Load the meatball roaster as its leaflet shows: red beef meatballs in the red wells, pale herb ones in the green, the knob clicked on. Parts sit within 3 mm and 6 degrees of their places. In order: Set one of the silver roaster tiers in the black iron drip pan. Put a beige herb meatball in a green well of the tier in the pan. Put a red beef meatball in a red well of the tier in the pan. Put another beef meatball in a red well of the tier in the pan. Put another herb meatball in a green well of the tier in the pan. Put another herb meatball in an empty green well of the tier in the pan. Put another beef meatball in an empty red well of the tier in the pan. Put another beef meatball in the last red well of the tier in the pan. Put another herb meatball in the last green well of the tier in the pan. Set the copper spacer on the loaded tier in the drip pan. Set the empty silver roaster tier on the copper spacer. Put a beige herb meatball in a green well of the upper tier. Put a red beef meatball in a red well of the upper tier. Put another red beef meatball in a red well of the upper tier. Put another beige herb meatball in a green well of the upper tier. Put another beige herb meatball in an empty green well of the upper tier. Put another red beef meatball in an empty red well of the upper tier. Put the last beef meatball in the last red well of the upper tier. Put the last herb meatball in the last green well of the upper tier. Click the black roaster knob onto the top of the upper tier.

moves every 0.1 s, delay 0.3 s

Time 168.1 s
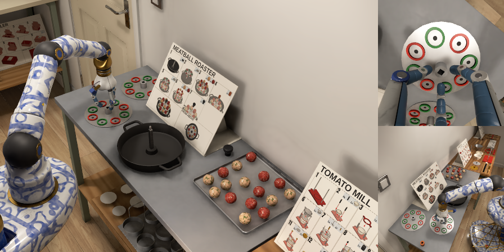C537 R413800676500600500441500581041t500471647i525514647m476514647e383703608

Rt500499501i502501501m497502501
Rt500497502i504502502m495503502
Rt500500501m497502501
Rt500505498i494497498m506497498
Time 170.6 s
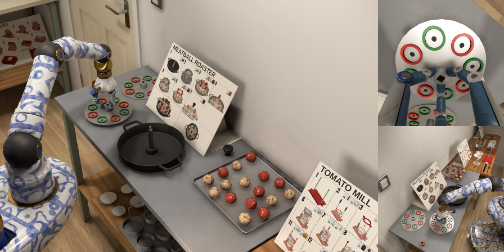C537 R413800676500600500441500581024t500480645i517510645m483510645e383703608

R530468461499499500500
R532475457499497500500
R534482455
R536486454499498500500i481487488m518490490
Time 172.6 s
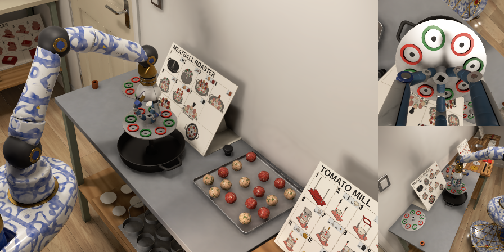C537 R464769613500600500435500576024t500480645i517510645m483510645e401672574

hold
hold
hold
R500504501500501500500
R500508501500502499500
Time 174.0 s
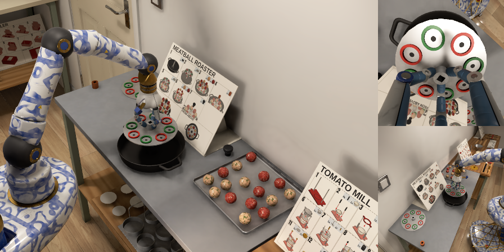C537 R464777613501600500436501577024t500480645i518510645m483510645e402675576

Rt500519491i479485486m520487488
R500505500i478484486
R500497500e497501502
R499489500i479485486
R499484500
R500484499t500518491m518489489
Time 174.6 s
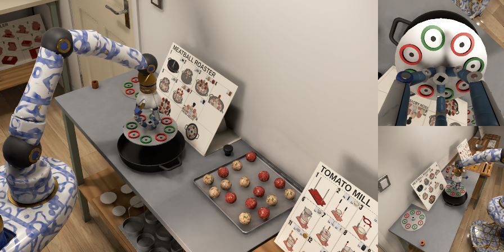C537 R464777613501600500436501577023t500480645i517509645m483510645e402675576

R500490500i480486487
R500495500
Rm517489490
hold
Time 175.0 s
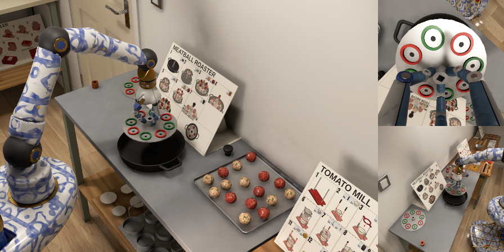C537 R464772613501600500436501577024t500479646i518509645m484509645e400674575

Ri481486488
hold
Ri481487488
R500501500
R500503500499501500500
R500506500
R500508500
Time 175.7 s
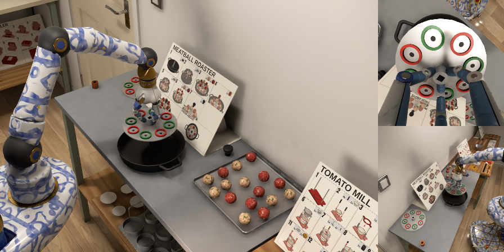C537 R464771613501600500436501577024t500479645i518509645m484509645e400673575

R500509500
R500510500
R499510500t501517491m516489490
R500508500
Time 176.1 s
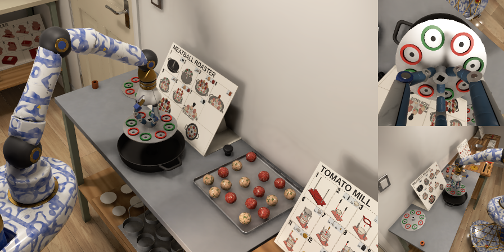C537 R464773613501600499437501578024t500479645i518509645m484509645e401674576

R500507500
R500506500500500500500t501519491i479485486m518488489
R500506500t501521489i476484483m521486486
Rt501523488i474483482m523485485
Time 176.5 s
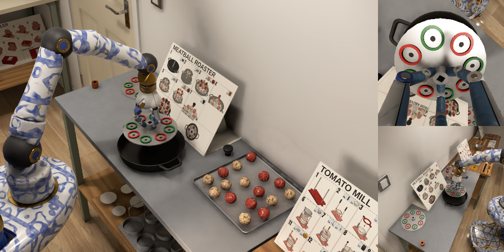C537 R464777613501600499437501578024t500480645i518509645m484509645e402675577

Rt501523488
R500504500t501524487i473482481m524485484
R500502500
R500502500
Rt501523488
R500502500
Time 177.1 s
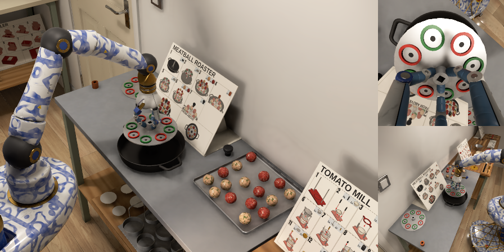C537 R464777613501600499437501578023t500480645i517509645m484509644e402675577

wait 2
Rt501523488i474483482m523485485
R500501500
R500500500
R500500499
R500499500
R499498501
hold
R500498501
R501497501t501523488i475483482m522486486
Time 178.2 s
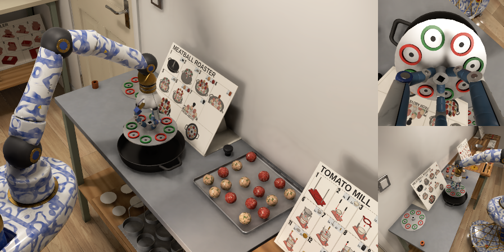C537 R464777613501600499437501578023t500480645i517509645m484509644e402675577

R501498501
R501500500
R500502500t501522488i475484483m521486486
R500502500
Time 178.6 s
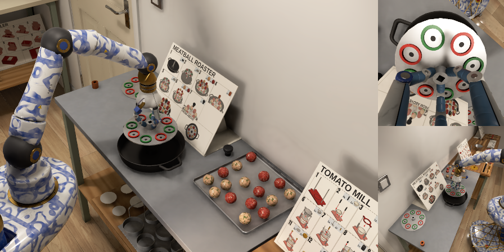C537 R464776613501600499437501578023t500479645i517509645m484509644e402675577

R500502500
hold
R500500500
R501499499t501523488i475483483
hold
R500499498
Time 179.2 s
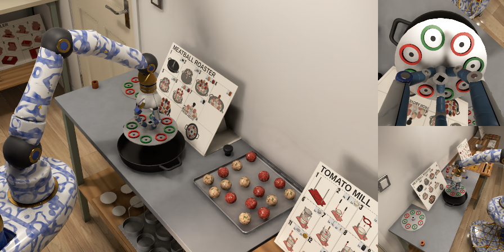C537 R464777613501600499437501578023t500480645i517509645m484509644e402675577

R499498498
R500499499
R500501500
hold
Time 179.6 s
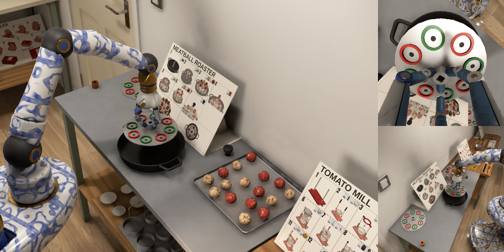C537 R464777613501600499437501578023t500480645i517509645m483509644e402675577

R500501500t501522488m520486487
R500502500
hold
hold
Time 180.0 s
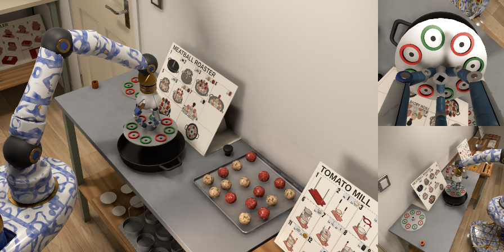C537 R464777613501600499437501578023t500480645i518509645m484509644e402675577

R500500500
R500501500501500501500
R500502500
hold
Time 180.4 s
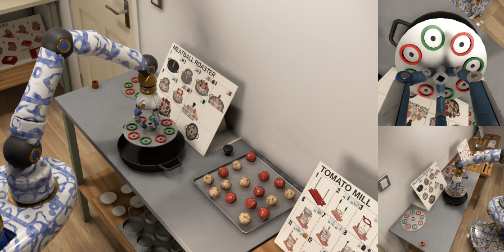C537 R464778613501600499437501578023t500480645i518509645m484509645e402675577

R500501500
R500501500500500501500
R500502500
hold
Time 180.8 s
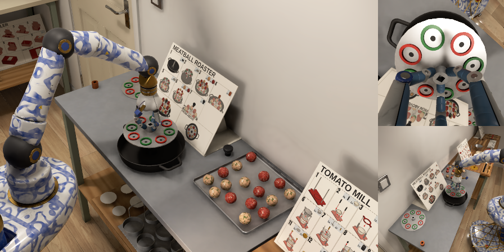C537 R464779612500600500437500578023t500480645i518509645m483509645e403676577

R500501500501500500500
R500501500
R500502500
R500502500500500501500
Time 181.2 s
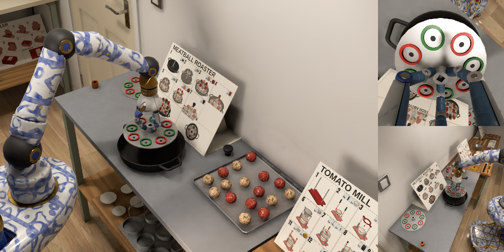C537 R464780612499600500437500578023t500480645i518509645m483509645e403676577

hold
R500501500
R499501500501500500500
R500501500
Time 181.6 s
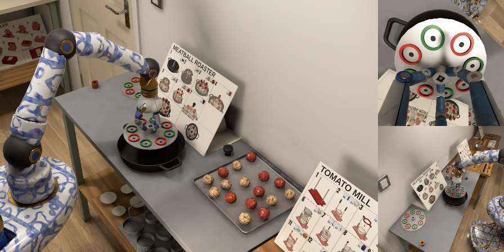C537 R464781612498600500437499578023t500480645i517509645m483509645e404676577

R500501500
hold
R500501500
R500501500
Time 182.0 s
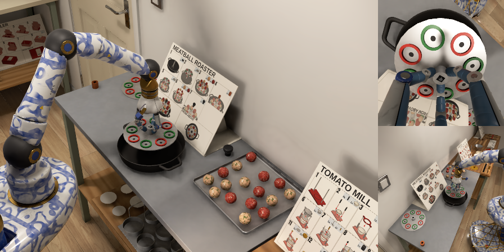C537 R464782612498600501437498577023t500479645i517509645m483509645e404677577

R500502500501499501500
hold
R499501500
R499501500
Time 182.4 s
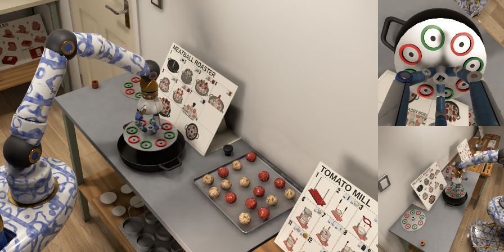C537 R464783612498600501437498577023t500479645i517509645m483509645e405677578

R499502500
Rt501522489m520487488
R500501500
R500501500
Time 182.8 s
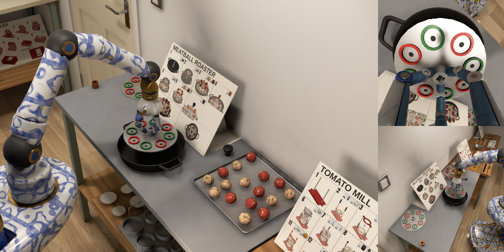C537 R464783612497600502436497577023t500479645i517509645m483509645e405677577

R500501500
R500501500t501521489i476483484m519488488
R500501500501500500500
R500501500
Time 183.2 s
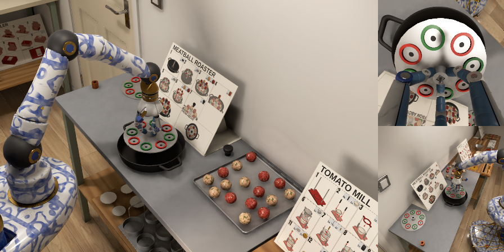C537 R464784612497600502436497577023t500479645i517509645m483509645e406677578

R499501500t501521489i477484484m518488489
R499501500t501520489
R500501500t501520490
R500501500t501520490i478484485m518489490
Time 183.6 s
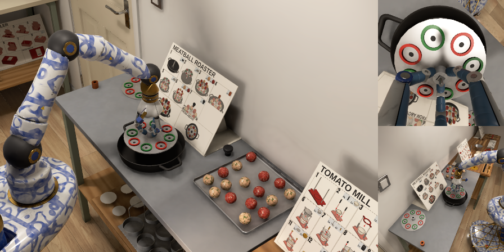C537 R464785612497600503436496577024t500479645i517509645m483509645e406678578

R500501501t501521489
R500501500501500500500t501521490
R500501500t501520490m517489490
R500501500
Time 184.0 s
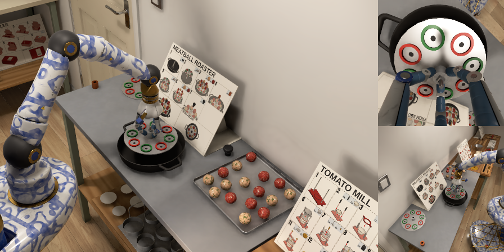C537 R464786612497600503436496577024t500479645i517509645m483509645e406678578

R499502500t501520490
Rt501519490i479485485m516489490
R500501500t501519490
R500501500t501519491i479485486
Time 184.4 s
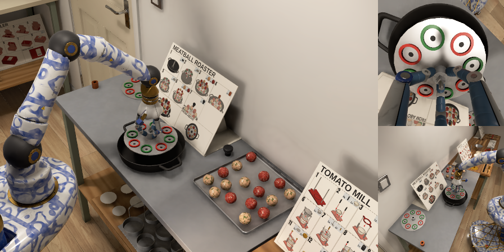C537 R464787612497600503436496577024t500479645i517509645m483509645e407678578

R500501500t501520490
R500501500t501520490m517489490
R500501500
R499501500
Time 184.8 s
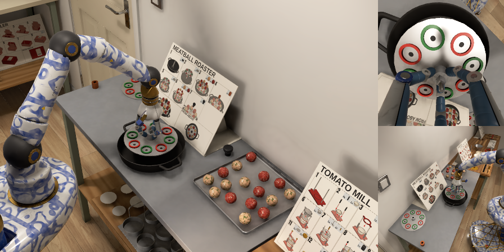C537 R464788612497600503436496577024t500479645i517509645m483509645e407678578

R499501500
R500501500
R500501500t501519491
R500501500501500500500t501519490m516490490
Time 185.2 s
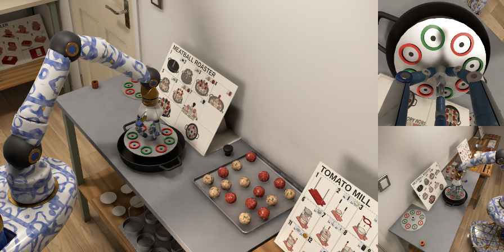C537 R464789612497600503436496577024t500479645i517509645m483509645e407679578

R499501500t501520490
R500501500
R500501500
R500501500
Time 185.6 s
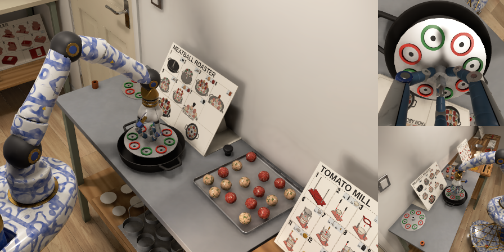C537 R464790612497600504436495577024t500479645i517509645m483509645e408679578

R499501500
R499501500501499500500
R500501501
R500501501t501519490
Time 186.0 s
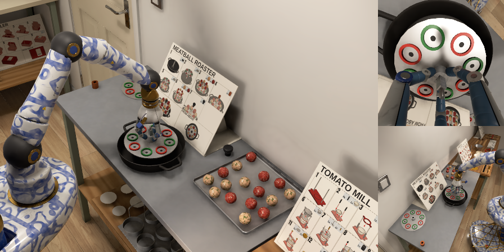C537 R464791612497600504436495577024t500479645i517509645m483509645e408679578

R500501500t501520490
R499501500
R499501500t501520489i479484485m517490490
R500501500t501520490
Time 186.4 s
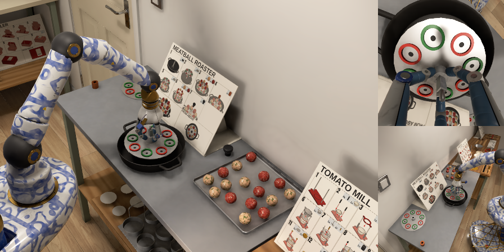C537 R464792612497600505435495576024t500479645i517509645m483509645e408679578

R500501500
R500501500
R500501500
R500501500
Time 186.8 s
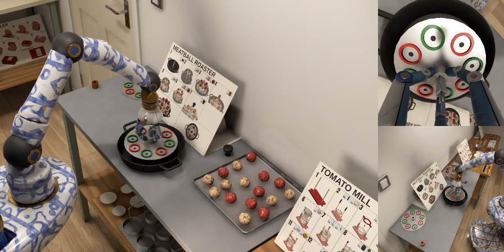C537 R464792612497600505435495576024t500479645i517509645m483509645e409680579

R500501500
R500501500
R499501500
hold
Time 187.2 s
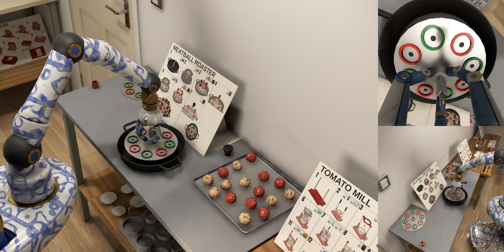C537 R464793612497600505435495576024t500479645i517509645m483509645e409680579

hold
R500499500
hold
R500501500
R500508501498501499500
R500516502496502498500
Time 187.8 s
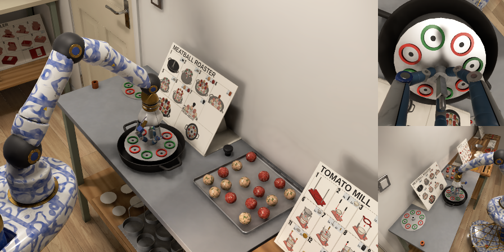C537 R464794612497600505435495576024t500479645i517509645m483509645e409680579

R500515502496502497500
R501510501497501498500t501515493i483487490m513492493
Rt500505498i494496497m504497498
R500502500t500499500i500501500m499500500
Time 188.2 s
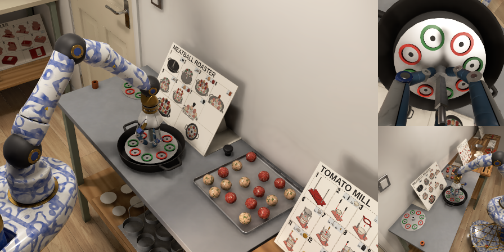C537 R464799612499600501437499577024t500479645i518509645m483509645e409682582

Rt500499500i500501500m498500500
R500502500t500498500i501501500m498501500
Rt500498500i501500500m498501500
Rt500496500i503501500m497502500
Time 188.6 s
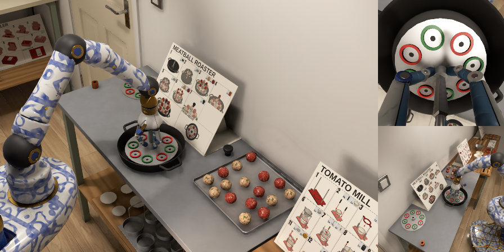C537 R464800612500600499437501578027t500478645i519510646m482510645e409684584

Rt500497500
Rt500499500m498501500
Rt500499500i502502500m497502501
Rt500498501i502503501m497502501
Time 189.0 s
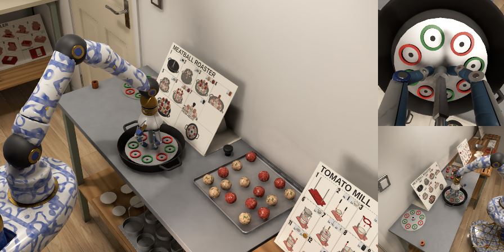C537 R464800612500600499437501578031t500475645i521511646m480511645e409684584

Ri502503501m497502501
Rm498502501
Ri501501500
hold
R500498500t500497500i503501500m498501500
R500490500m498501500
R500479500t500498500i502501500
R500466499
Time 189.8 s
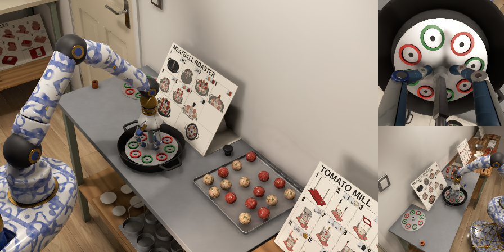C537 R464800612500600499437501578041t500472646i524514646m475514647e409684584

R501456499
R501452499
R500454500
R500464500e489489492
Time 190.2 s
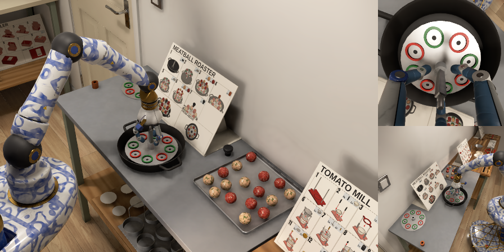C537 R464792612500600499437501578046t500469646i527515647m473515647e407680581

R500475500
R500487501
R501495500
hold
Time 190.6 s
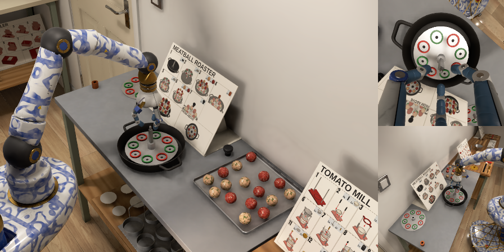C537 R464774612501600500437501578046t500469646i527516647m473515647e402674575

hold
hold
hold
B500497497
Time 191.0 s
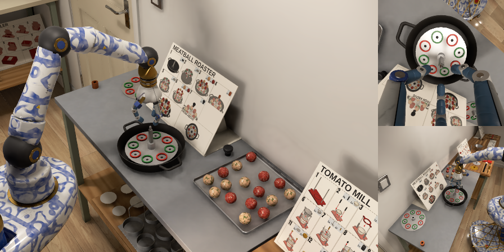C537 R464770612500600499437501578046t500469646i527516647m473515647e401673574

B502488487
B503476473
R502501499 B504464459
B504454448
B505446439
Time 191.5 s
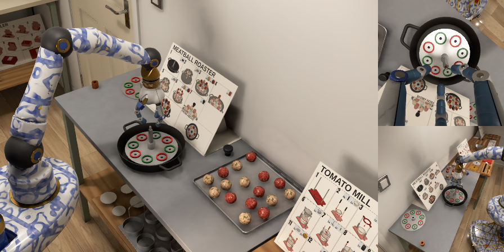C537 R469770609501600499439501579046t500469646i527516647m473515647e404673573

B505442434
B505441433
B505443436
B505448442
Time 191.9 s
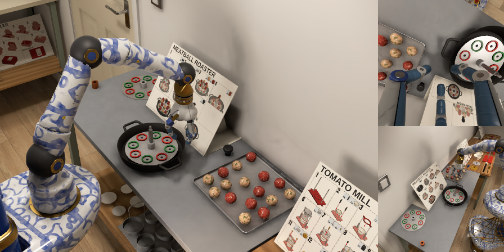C537 R496770587500600499450501587046t500469646i527516647m473515647e427673559

B504456451
B503467462
B503480477
B502492491
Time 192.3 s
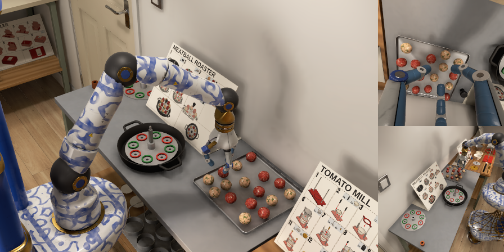C537 R530771547500600499469500595046t500469646i527516647m473515647e454673536

hold
hold
hold
hold
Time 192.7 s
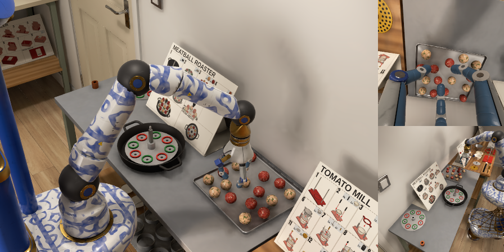C537 R538771535500600500474500597046t500469646i527516647m473515647e464673526

hold
hold
hold
R503506509500501500500
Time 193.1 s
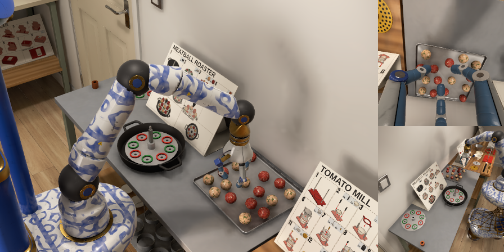C537 R537770535500600499474501597046t500469646i527516647m473515647e464673526

R508514519500502500500
R513522530500504500500
R515528537501505500500
R517531541501506500500
R517532542501506500500
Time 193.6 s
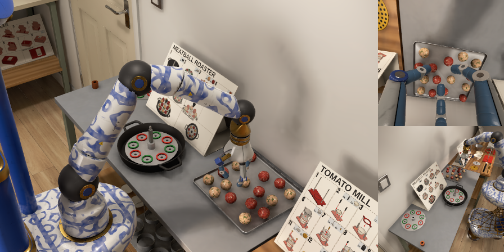C537 R539773538500600499475501597046t500469646i527516647m473515647e466675528

R516529538501505500500
R513524533501504499500
R509516522501503499500
R505509512
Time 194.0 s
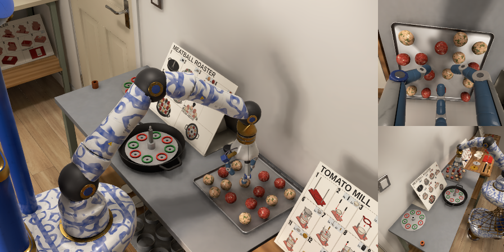C537 R545784553499600500482500598046t500469646i527516647m473515647e475687538

R503504505
hold
hold
hold
